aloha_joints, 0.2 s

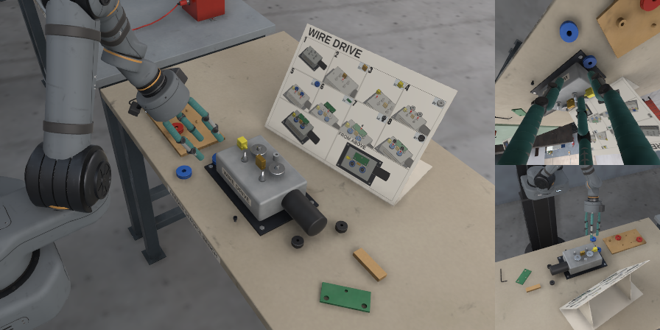R joints -3 -47 28 126 -72 38 95, 546 181 114, 46 -19 -87, 3 98 -20, 57. Torso joints 800. Base. Camera 161 -584 877, 39 60 -70, 84 -54 2
[-0.049, -0.825, 0.494, 2.193, -1.262, 0.658, 1.663, 0.45, 0.800, 0.000, 0.000, 0.000]

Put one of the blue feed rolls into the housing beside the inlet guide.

[-0.014, -1.045, 0.533, 2.289, -1.477, 0.684, 1.927, 0.45, 0.800, 0.000, 0.000, 0.000]
